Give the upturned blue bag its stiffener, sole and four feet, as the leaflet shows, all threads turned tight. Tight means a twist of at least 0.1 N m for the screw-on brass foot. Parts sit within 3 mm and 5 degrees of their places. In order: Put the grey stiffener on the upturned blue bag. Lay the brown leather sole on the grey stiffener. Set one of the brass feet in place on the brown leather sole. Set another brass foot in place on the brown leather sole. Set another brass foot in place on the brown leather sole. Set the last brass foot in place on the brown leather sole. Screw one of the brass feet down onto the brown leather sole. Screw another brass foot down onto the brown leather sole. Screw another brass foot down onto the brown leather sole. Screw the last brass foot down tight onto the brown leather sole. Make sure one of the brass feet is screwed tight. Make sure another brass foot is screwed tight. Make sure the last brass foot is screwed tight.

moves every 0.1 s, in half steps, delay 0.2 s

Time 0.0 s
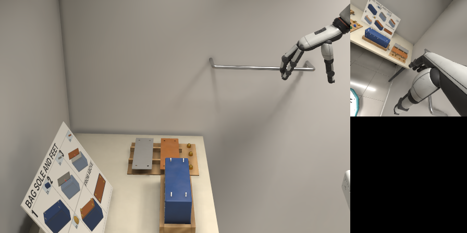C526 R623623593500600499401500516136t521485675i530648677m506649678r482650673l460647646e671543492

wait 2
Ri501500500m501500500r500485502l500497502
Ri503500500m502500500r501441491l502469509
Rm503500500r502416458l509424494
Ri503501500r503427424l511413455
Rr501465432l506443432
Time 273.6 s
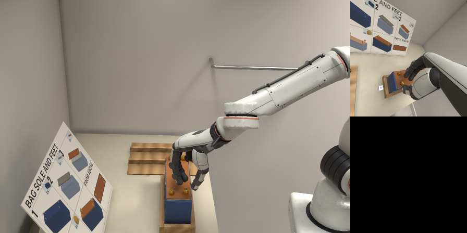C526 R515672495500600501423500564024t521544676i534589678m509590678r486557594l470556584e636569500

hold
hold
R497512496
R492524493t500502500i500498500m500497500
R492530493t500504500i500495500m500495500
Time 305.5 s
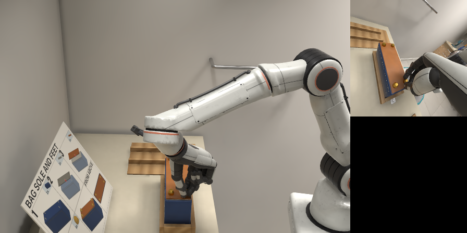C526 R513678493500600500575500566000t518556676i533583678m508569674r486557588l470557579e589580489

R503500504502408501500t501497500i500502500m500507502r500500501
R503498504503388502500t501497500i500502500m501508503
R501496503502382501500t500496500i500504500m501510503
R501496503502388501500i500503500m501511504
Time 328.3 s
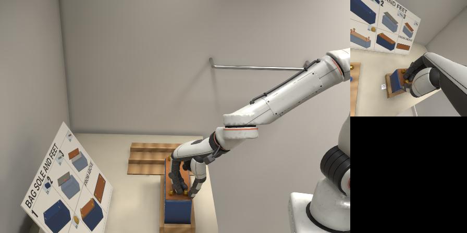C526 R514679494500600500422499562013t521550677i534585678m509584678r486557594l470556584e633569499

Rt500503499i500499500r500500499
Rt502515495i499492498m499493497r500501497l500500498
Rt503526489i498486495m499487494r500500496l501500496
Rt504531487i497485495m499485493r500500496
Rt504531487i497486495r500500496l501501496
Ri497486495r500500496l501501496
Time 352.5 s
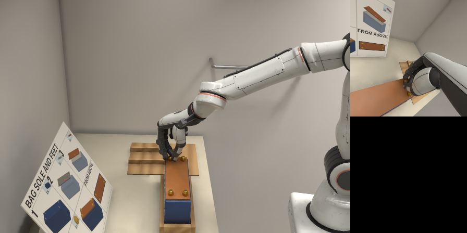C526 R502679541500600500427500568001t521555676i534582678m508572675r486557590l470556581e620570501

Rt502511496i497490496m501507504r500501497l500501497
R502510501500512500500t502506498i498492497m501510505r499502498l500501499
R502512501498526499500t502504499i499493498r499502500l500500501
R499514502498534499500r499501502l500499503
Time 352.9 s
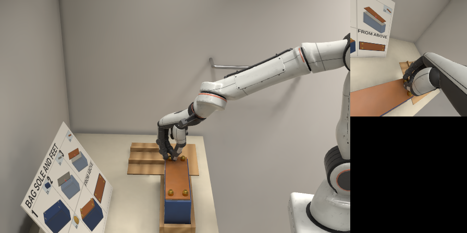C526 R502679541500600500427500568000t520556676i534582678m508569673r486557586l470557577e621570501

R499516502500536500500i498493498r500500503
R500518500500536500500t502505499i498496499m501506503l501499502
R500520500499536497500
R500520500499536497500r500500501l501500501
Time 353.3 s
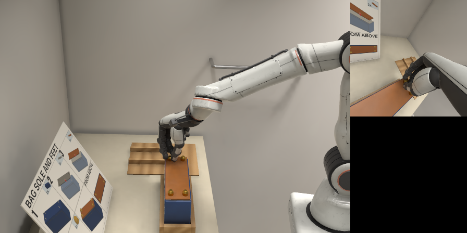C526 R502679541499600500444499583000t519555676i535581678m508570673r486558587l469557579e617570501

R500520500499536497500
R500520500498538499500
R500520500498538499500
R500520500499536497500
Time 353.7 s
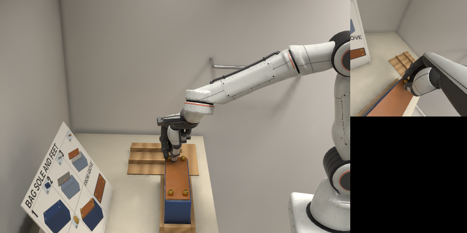C526 R502679541499600500467499594001t518554676i534582678m509571673r486558589l470556580e611571501

R500520500499536497500
R500520500499526497500
R500520500499512497500
hold
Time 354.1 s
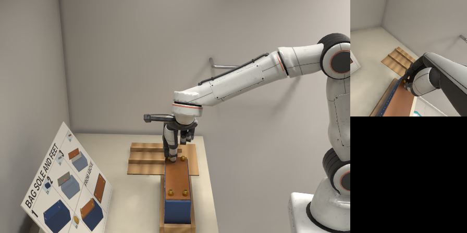C526 R502679541499600500494499600001t516555676i534581678m509573674r486558589l470556580e604573501

hold
R500518500498518499500
R500518500498532499500
R501518498499524497500
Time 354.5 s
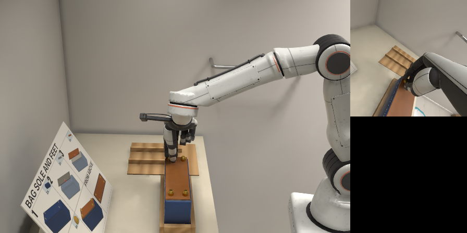C526 R502679541500600501498499600001t516555676i534581678m509573674r486558589l470556580e602574501

R501518498499510497500
hold
hold
R502504501t503502500i500498500m500501501
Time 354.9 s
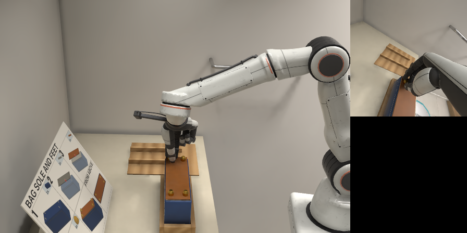C526 R502679541500600501513499599001t515555676i534581678m509574675r486558589l470556580e598575501

R502494501t499500500i500499500m500499500
R500494500500502500500t500499500i500501500m500501500
R500494500t500498500m500502500
R503492499t500498500i500503500m500503500
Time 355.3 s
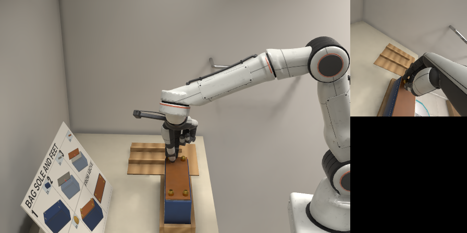C526 R502678541501600500514500599002t515554676i534581679m509574675r486558589l470556580e598575501

R503486499t500497500i500503500m500503500
R506472501500492500500t503491500i500508500m500510501r500500502l500500502
R511464501500480500500t505491501i500506500m500511502r500500503
R525470505500456500500m500510502l500500502
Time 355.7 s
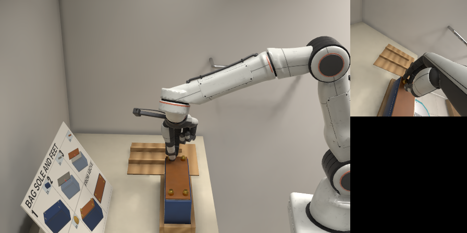C526 R502676541500600500514500599008t515552676i534585679m509577675r486558589l470556580e598575501

R540486506500434500500t503497501r500500503l500500502
R547496506500426500500t502499500m500502501r500499502
R545500505500428500500m500501501r500499502l501499502
R537500504501444503500
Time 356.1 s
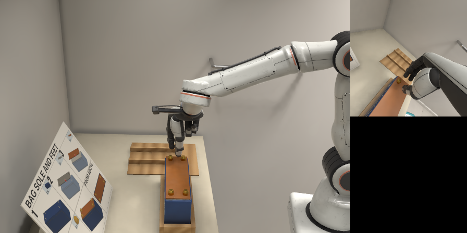C526 R508671541501600500476500597025t520543677i534590679m509589677r486558592l469556583e613571500

R529498505501462503500
R517498503500482500500
R508500502500494500500
hold
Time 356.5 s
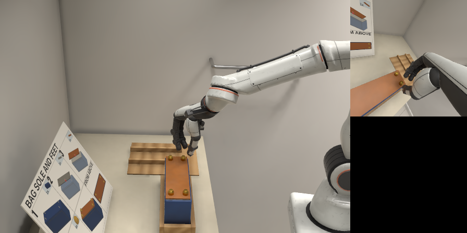C526 R514671542500600501444500583025t521543677i534590679m509589678r486557594l470555585e631569498

hold
hold
R493510496t501502499i499497499m500499499
R487522490t501509498i499494498m500496498r500500498l500500498
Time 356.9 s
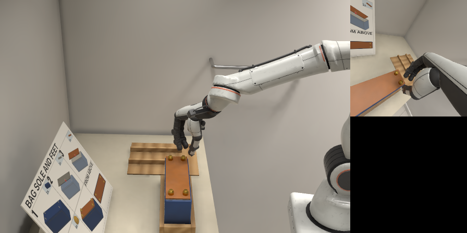C526 R515671542500600501441499581025t521543677i534590679m509589678r486557594l470555585e633569498

R489530491t501502500i500498500m500499500r499500500l501500500
R496530495t501509498i499496499m500496499r500501498l500500498
R500524500t501516495i499492498m500492497r500500496l501501497
R502514501t499497501i500501500m500500501r500500501l500500501
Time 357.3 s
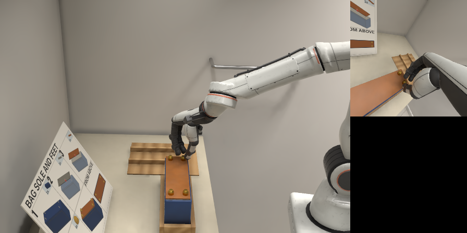C526 R513675541500600501442500581016t522549675i533586677m509587677r486557593l470555584e629569499

R502506501
Rt499490503i501506502m500505503r500500503
Rt499491503i500502501
Rt500497502i500498500m500497500
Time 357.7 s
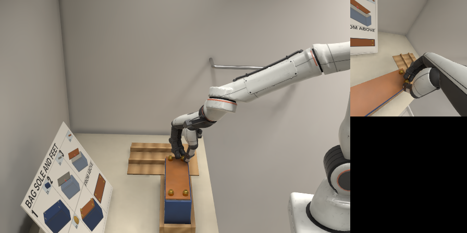C526 R512679541500600501442499581014t522550675i533586678m509586678r486557594l470555584e628569499

Rt500502501i500494500m500494500
Rt500505500
Rt500506500i500495500m500494500
Rt500506500i500494500m500499500
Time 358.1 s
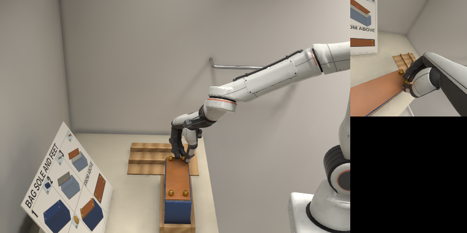C526 R513679541500600500442500581013t521549677i534584678m509583678r486557594l470555585e628569499

Rt500501500i500494500m500499499
Rt500507498i499497499m500495498
Rt502520493i498492496m499488495r500501496l500501497
Rt503532488i497487494m499484493r500500496l501501496
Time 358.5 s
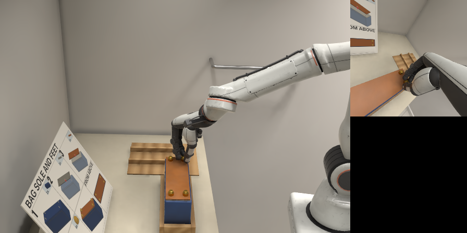C526 R512679541500600500442500581008t521551678i534579679m509582679r486557594l470555585e628569499

Rt504533486i497486494m499484492r500500496
Rt503527490i497489496m499486494r500500496l501501496
Rt502522492i498492497m499487494r500500496
Rt501521492r500500496l500501497
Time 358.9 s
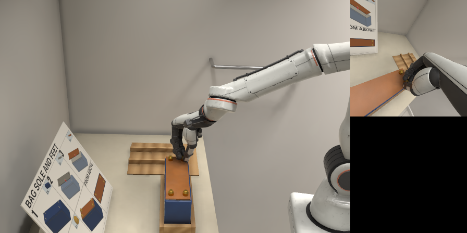C526 R513678541500600500442499581002t522555676i534577677m509580678r486557590l470556581e628569499

Rt501517494i499494497m500490495r500501496l500501497
R503510504498502499500t500512496i499496498m500492496
R501510503498516499500t500507498i499499500m500495498r499502499l501500500
R502512501500530500500t500506498i499500500m500496498r499501502l501499502
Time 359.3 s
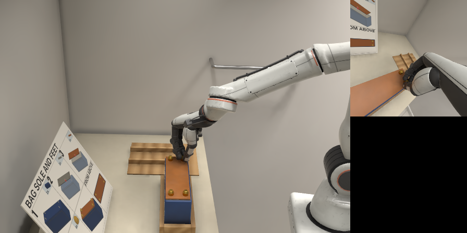C526 R513678541500600501442499581003t522555676i534577677m509580678r486557585l470558577e628569499

R502514501500534500500r500500503l501499503
R502516501498534499500
R502518501499536497500r500500502l500499502
R502520501499538497500
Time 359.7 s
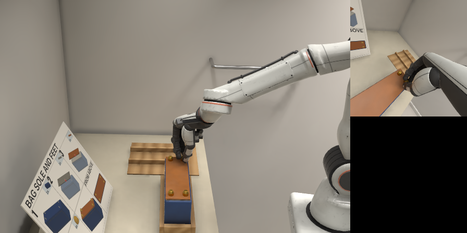C526 R512679541499600500456499590005t522553676i533578677m509580678r486558586l470557578e624569499

R503520499499538497500
R504520500499536497500
R504520500499536497500
R504520500499536497500
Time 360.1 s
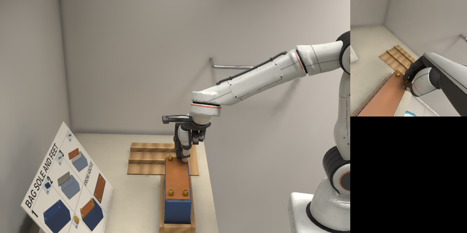C526 R512679541499600500485500599005t519553676i533578677m509582678r486558588l469556580e617570500

R504520500499536497500
R503520499499534497500
R504518497499524497500
R505518498
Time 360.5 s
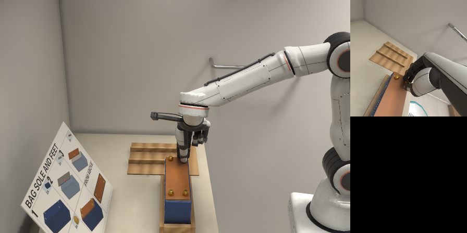C526 R512679541499600500511500599005t517553676i533577677m509582678r486558588l469556580e609572500

hold
hold
R504518500498518499500
R504516500498532499500
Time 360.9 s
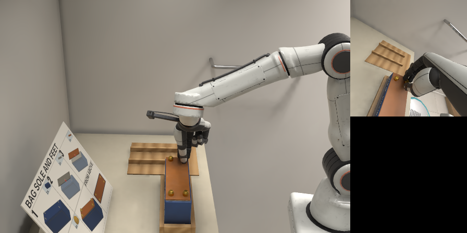C526 R512679541499600500518500598006t517553676i533578677m509583678r486558588l469556580e606573500

R504516497499526497500
hold
hold
R503504499t504506499i500499500m499494499
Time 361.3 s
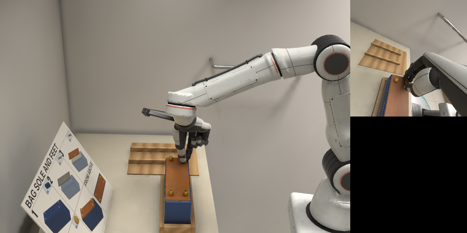C526 R512679541500600501533499594006t516553676i533578677m509583678r486558588l469556580e601574501

R502494501498494499500t501502500m500498500
R502492501500464500500t500499500i500501500m500501500
R503492499500434500500t500499500i500502500
R504494500500420500500t500498499m500503499
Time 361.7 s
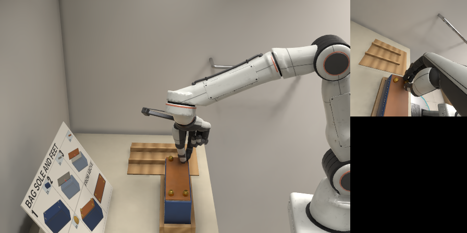C526 R512678541501600500527500596006t516552676i534578677m509583679r486558588l469556580e602574501

R504496500502416501500t500497500i500503500
R504498500501416503500t501495500i500505500m500504500r500500501l500500501
R504498500499420502500t503496501i500506501m500503500r500500503l500500502
R505502503501452503500l500500502
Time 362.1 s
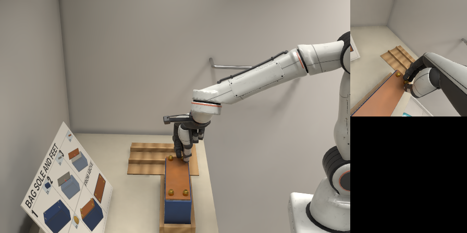C526 R512678541501600500468500595012t516550676i534581677m509585678r486558588l469556580e618570500

R503506502501484503500t504504501i500499501m500496500r500499505l501499504
R502508501t503506500i500495500m500494500
Rt502506500i500494500
Rt501506500i500494500m500494500
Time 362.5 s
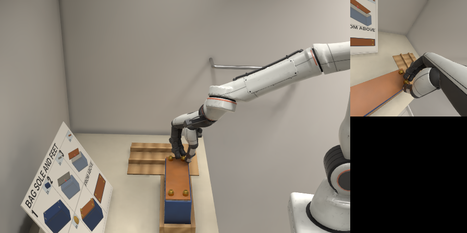C526 R513679541501600500441500581015t520548677i534585678m509586678r486558592l469556583e628569499

Rt501506500i500500499m500498500
Rt502507498i499496498m499496498r500500499
Rt503519493i498490496m499491495r500500496l500501497
Rt504530487i497484494m499485492l501501496
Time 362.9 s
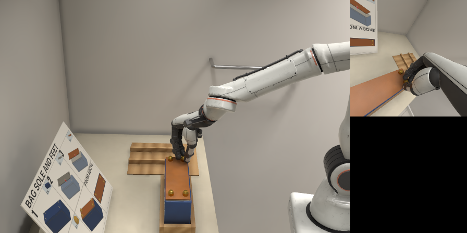C526 R513679541500600500442500581008t520552678i534582678m509582679r486557594l470555585e627569499

Rt504527489i497485495m499488494r500500496
Rt503521492i497489496m500492496r500500496l501501496
Rt503518494i497490497m500493497r500500496
Rt503514495i498492497m500495498r500500496l500501497
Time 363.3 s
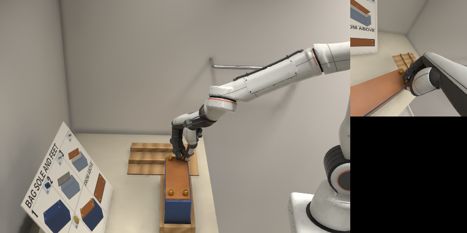C526 R513678541500600500442500581003t520555676i534579678m508579677r486557590l470556581e628569499

R500508500500502500500r499501497l500501497
R500510500500516500500
R500512500500530500500t502513496m500497499r499502499l500500499
R500512500498534499500t502508498i498495499m500499500r500501500l501500501
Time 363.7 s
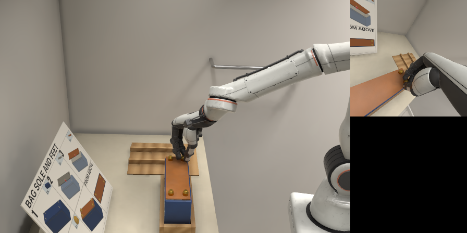C526 R513679541500600501443499582003t520554676i534580678m509579677r486558585l470558577e628569499

R500514500498536499500t503505499i499498499m500501500r500500502l501499502
R502516501498536499500
R502518501499536497500m500499500r500500503l501499503
R502518501499538497500
